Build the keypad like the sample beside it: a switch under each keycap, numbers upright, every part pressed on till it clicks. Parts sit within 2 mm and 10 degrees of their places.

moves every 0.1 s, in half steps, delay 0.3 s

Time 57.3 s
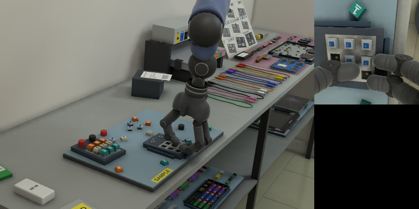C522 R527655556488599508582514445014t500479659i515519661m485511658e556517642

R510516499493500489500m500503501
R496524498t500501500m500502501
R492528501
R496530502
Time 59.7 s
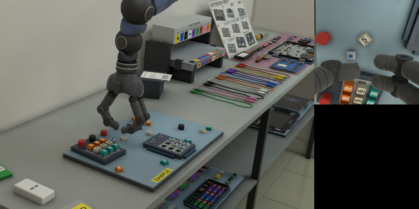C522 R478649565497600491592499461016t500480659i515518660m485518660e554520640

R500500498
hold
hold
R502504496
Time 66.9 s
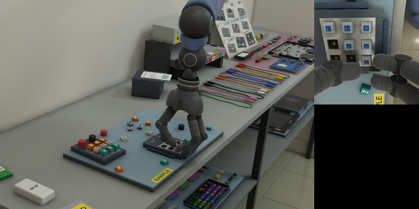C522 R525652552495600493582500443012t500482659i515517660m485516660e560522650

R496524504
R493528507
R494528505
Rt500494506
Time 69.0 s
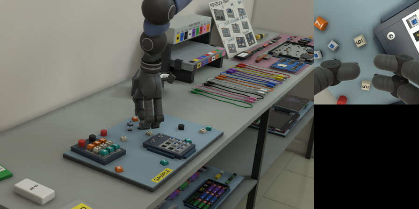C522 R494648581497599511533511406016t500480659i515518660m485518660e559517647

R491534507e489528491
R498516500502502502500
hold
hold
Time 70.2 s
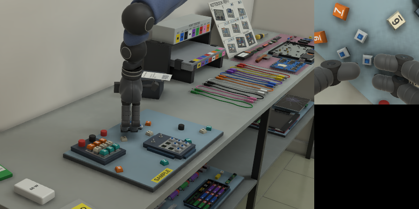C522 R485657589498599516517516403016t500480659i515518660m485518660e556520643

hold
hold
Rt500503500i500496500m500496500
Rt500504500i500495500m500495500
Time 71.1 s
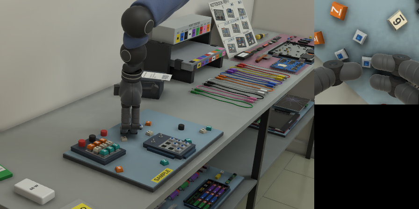C522 R485658589498599516517516403008t500483659i515514660m485514660e556521643

Rt500502498i500498498m500500499
Rt500505498i500496498m500500499
Rt500506498i500495498m500499498
R502490498
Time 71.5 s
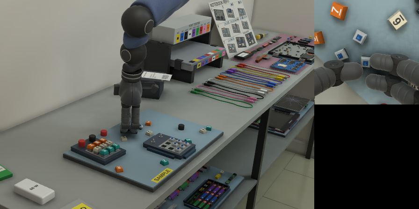C522 R485658589498599516517516403005t500483658i515513660m485508660e556521643

R506462495500502500500i500494497
R509434489500506502500i500493497
R526440475500518502500t500505497m500499500e506468499
R546468459500532500500e496470482
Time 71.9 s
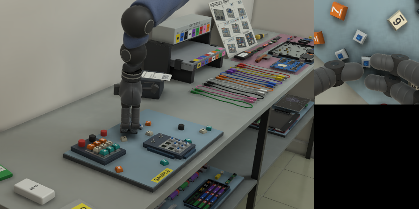C522 R485657589498599516517516403004t500485659i515514661m485508658e556519643

R565490445500544498500e492476477
R572494438500552498500e492486481
R578498434500556500500e492480477
R578502436498556500500t500505498i500492495e490492477
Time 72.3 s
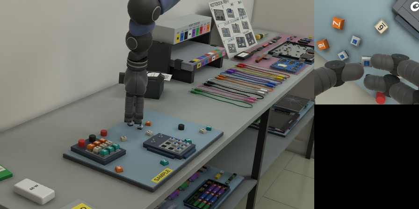C522 R492648584499599516501516401003t500485658i515514662m485507658e557511641

R570504440498550498500e491510489
R557510452498542498500
R537522468500528498500
R520528482500516498500
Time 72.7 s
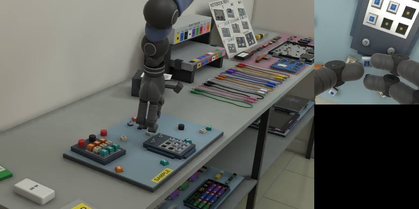C522 R508648571505599515463516409003t500485659i515514662m485507658e555509637

R509520491
hold
R502498498500500500500
hold
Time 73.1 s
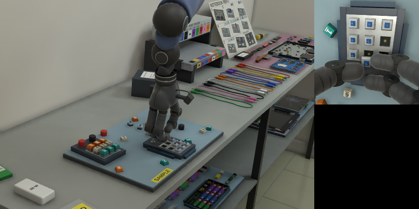C522 R515652565508599513447516417003t500485659i515514661m485507658e553515637

hold
R500502498498500502500
R502506500496500502500
R502508500
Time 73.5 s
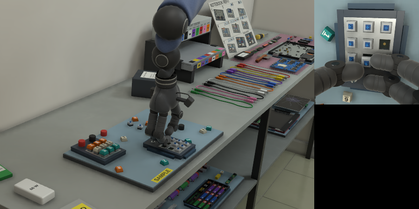C522 R515653565508599513447516417003t500485659i515514661m485507658e554515637

R500506500498500500500
R500506496
R502504496
R502502496
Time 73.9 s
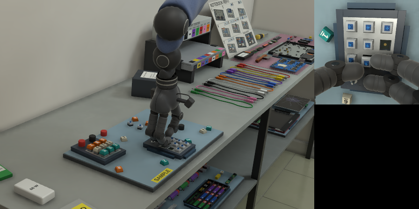C522 R515654565508599511447514417003t500485659i515514661m485507658e554517639

hold
hold
Rt500502499i500496498
R500500498t500500499i500499500
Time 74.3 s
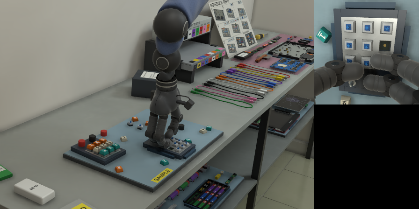C522 R515655565508599511447513417003t500485659i515514661m485507658e554518639

Rt500498500i500502500m500502500
Rt500497500i500503500m500503500
Rt500496500i500505500m500505500
Ri500503500m500506500
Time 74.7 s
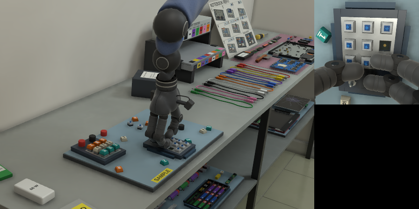C522 R515655565508599511447513416003t500484659i515514661m485507658e554518639

hold
Rt500498501
hold
hold
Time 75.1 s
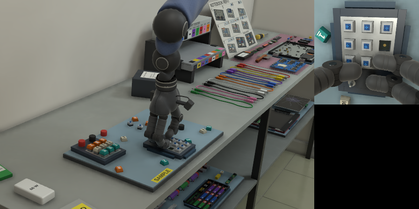C522 R515655565508599511447513416011t500481658i515518661m485512658e554518639

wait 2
R502492498
R502478496
R499476486492500505500t500501500m500501501
R497486470481500512500i500499499m500502501e524504542
R499502472479500514500t500502499e525522546
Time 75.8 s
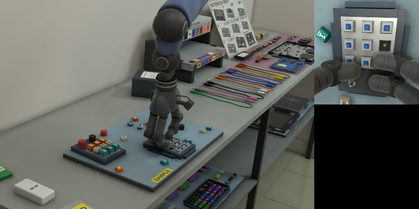C522 R515655565508599511447513417013t500480659i515518661m485514658e555517640

R501512486m500502501
R504522498
R504528504
R504528504
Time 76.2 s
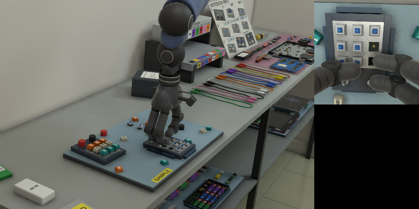C522 R515653561501600501446501416012t500481659i515517660m485515659e558519647

R504524502t500498505
Rt500496507
Rt500494510
Rt500493511
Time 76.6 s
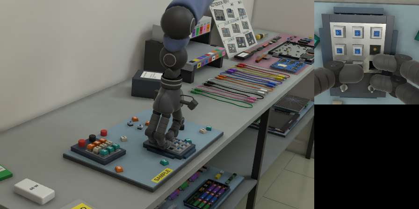C522 R515656562500600501446501416008t500486652i515517660m485516660e559521648

R500498496t500489512i500501500m500502501
R496466500t500488512e511478511
R488452515500504500500t500487510m500502500e515468512
R473460535502510498500t500494503e513472511
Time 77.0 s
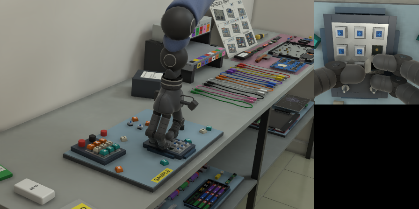C522 R515655562500600501446501416008t500486655i515517660m485516660e559520648

R461478554506514495500t500503497
R447488568508518495500t500506495
R439492575508520495500t500505495
R438496579508520495500e498500496
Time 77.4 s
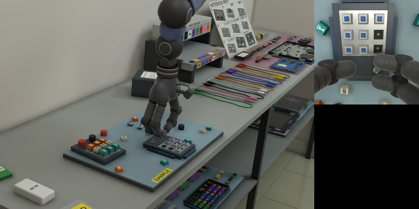C522 R510648569502600502441503419021t500475664i515518660m485518660e561514649

R440500577508520495500e493504491
R440500577510520495500e488508485
R443504572507518493500e486512483
R450506561508516495500
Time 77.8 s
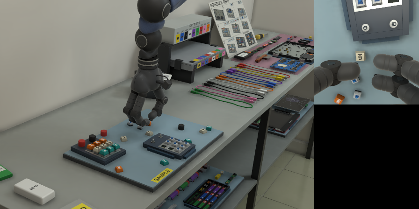C522 R497647585507600506431509429016t500480659i515518660m485518660e561514649

R465518546506512497500
R479536526504506500500
R489536513502502500500
R496520502
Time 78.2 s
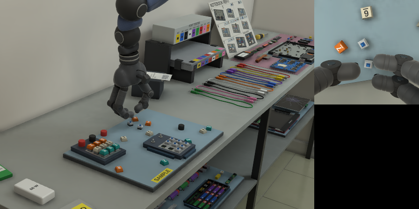C522 R487650599512599509423515438016t500480659i515518660m485518660e559517646

hold
hold
hold
hold
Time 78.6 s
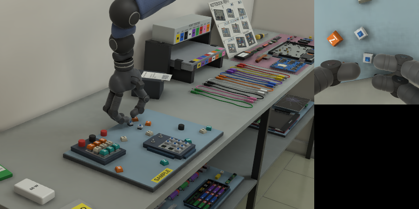C522 R485655601513599509423516439016t500480659i515518660m485518660e557521646

R502506498
R502514498
R502514498
R502508498
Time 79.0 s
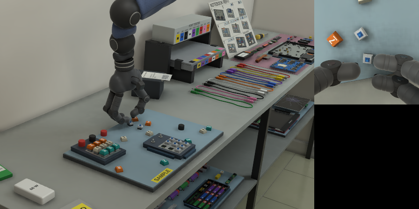C522 R485655601512599509423515439016t500480659i515518660m485518660e557521646

hold
hold
hold
Rt500504500i500495500m500495500
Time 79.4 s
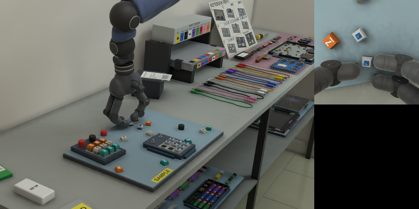C522 R486658601512599509423516439016t500480659i515518660m485518660e557523646

hold
Rt500504500i500495500
Rt500504500i500494500m500495500
Rt500504500i500495500m500495500
Rt500499500i500499499m500495500
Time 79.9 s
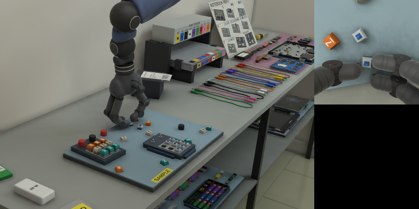C522 R486658601512599509423515439008t500483659i515514660m485514660e557523646

Rm500495500
Rt500502498i500496498m500500499
Rt500505497i500496498m500500498
Rt500507497i500495498m500500498
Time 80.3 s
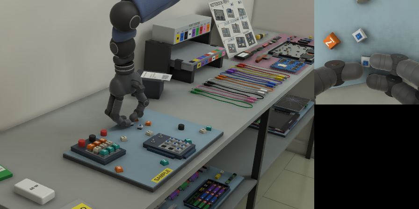C522 R486658601512599509423515439005t500484659i515513661m485509660e557523646

R502478496t500506497m500499499
R503444492i500494497e504464496
R514432478502496500500
R532454456502490500500i500493496
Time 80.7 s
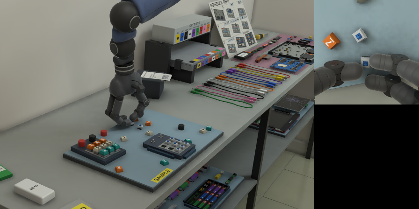C522 R486658601512599509423516439004t500484659i515513661m485508658e557522646

R547482433500486500500
R558490418500484500500e494486484
R563492409500482498500e488460463
R567494405500480498500e486458457
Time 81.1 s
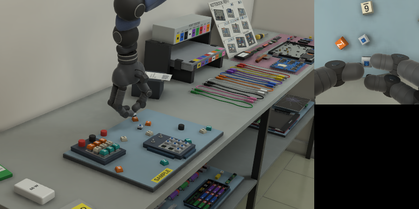C522 R490647595511599511425516435003t500485659i515514662m485508658e558514645

R568498404500480498500e484478461
R569502406500480498500e483498468
R561506413498482498500e480506466
R552508424498484500500
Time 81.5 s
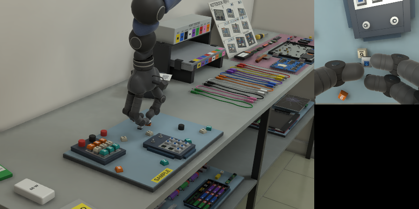C522 R503646577510599512435516426003t500485659i515514662m485508658e556507637

R540518444500488500500
R525528465
R512526483500498498500
R503512494
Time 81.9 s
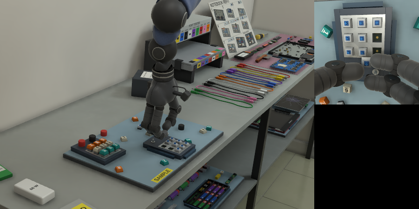C522 R515648560508599513445515418003t500485659i515514662m485508658e552508631

hold
R502498498
hold
hold
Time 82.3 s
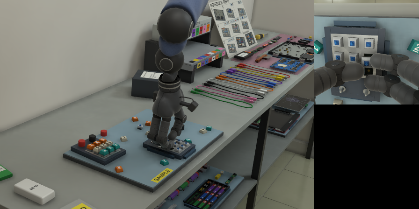C522 R517653557508599514446516417003t500485659i515514662m485508658e551511629

hold
R500502498496502502500
R500506498494504503500
R500508498
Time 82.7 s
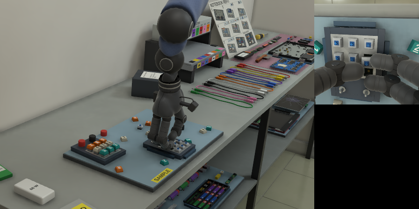C522 R518653557509599513446516417003t500485659i515514662m485508658e551511629

R500506498
R502506498
R502504498
R502502498t500504498i500492495
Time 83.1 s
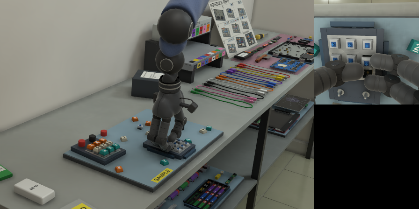C522 R517654557508599511445513418003t500485659i515514662m485508658e551513632

R500500498
hold
hold
Rt500503499i500494497
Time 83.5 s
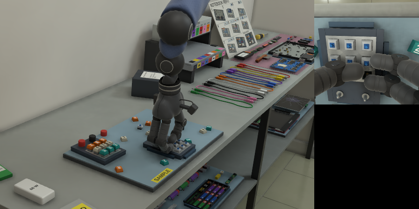C522 R518655557508599511445513418003t500485659i515514661m485508658e551514632

Rt500501500i500498499
Rt500499500i500501500m500501500
Rt500498500i500502500m500502500
Rt500496500i500504500m500504500
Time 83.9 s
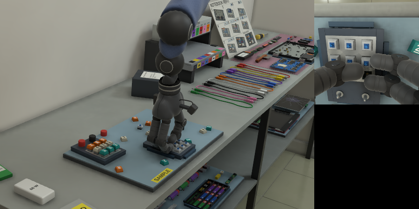C522 R517655557508599511445513418003t500485659i515514661m485508658e551514632

R502500498t500497500m500506501
Ri500502499m500506501
hold
hold
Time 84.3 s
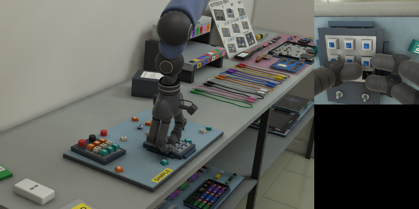C522 R517655557508599511445513418009t500482659i515517661m485511658e551514632

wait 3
R502496496
R500484496
R499474492498500502500e507482505
R496480480489500509500m500501501
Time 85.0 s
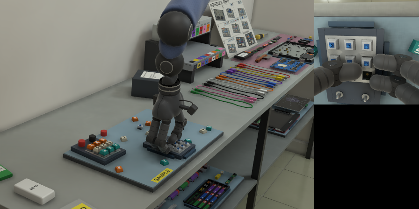C522 R517655557508599511445513418012t500482658i515517660m485515659e551514632

R495494468479500514500
R500510478483500512500t500501500
R501518492t500501500
R504526502i500499500
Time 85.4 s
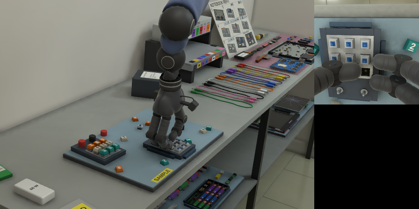C522 R517652554504600506444507417012t500481659i515517660m485516659e554513637

R506528503
R504526504
R502520500t500496506
Rt500494508
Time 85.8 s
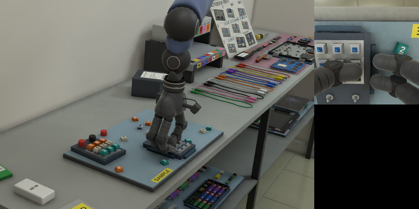C522 R517655553500600501444501417009t500485655i515517660m485516660e555516640

Rt500493509
R500512496t500489511i500502500m500502500
R498482498t500488512e507486507
R495454507500498500500t500487512m500502500e515462512
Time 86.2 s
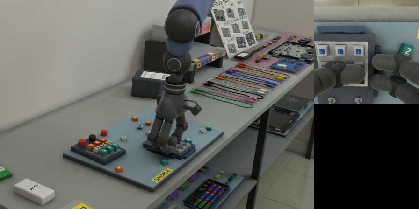C522 R517656554500600501444501417007t500487652i515516660m485516660e555517640

R485454526502492500500t500490508
R475468545504488498500t500501499
R462484564506484495500t500505495
R454490575508480495500t500506494e509480505
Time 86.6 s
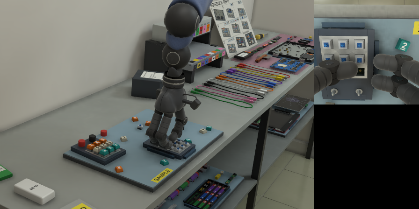C522 R516649556500600501446501416021t500474664i515518660m485518660e557511641

R450494582510478495500e506478499
R450496582510480497500e504482498
R452500579510480497500
R452502577510480499500t500501500
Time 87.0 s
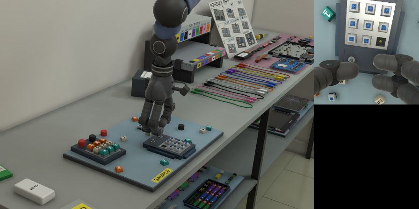C522 R507647572503600506458507409016t500479659i515518660m485518660e559506643

R457506571510482499500
R464510558510484499500
R478526537506490499500e489512487
R488538517504494500500e487524489
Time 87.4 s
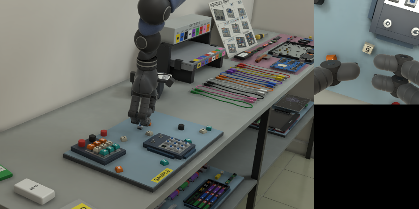C522 R497648588504599512471513405016t500480659i515518660m485518660e560504643

R497528508
R500510500
hold
hold
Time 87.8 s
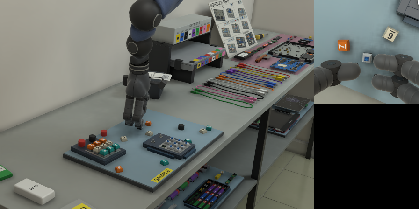C522 R493655594504599515477516404015t500480659i515518660m485518660e558507641

R502508498
R502516500
R502516500
R500508498
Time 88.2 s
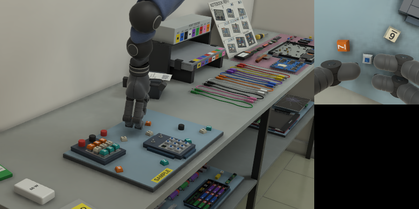C522 R493655594504599515477516404015t500480659i515518660m485518660e558508641

hold
hold
hold
Rt500505500i500495500m500495500
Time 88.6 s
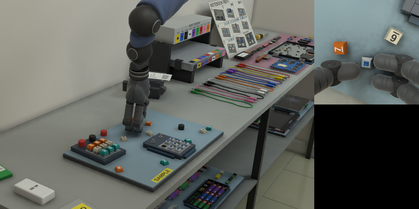C522 R493658594504599515477516404015t500480659i515518660m485518660e557510641

hold
Rt500505500i500495500m500495500
Rt500504500i500495500m500495500
Rt500499500i500499500m500495500
Rm500495500
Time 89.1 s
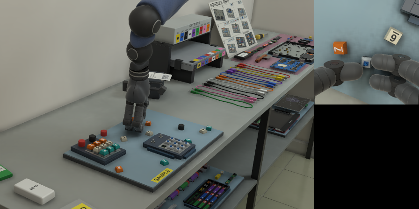C522 R493658594504599515477516404007t500485659i515514660m485514660e557510641

Rt500501499i500498499m500500499
Rt500503498i500497498m500500499
Rt500505498i500495498m500499499
Rt500506497m500498499
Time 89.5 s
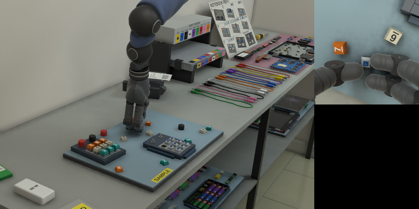C522 R493658594504599515477516404005t500484659i515513661m485509660e557510641

R502478496i500494497
R503444494500502500500m500498499
R512434479500506502500i500493496e510460497
R525456455500512500500
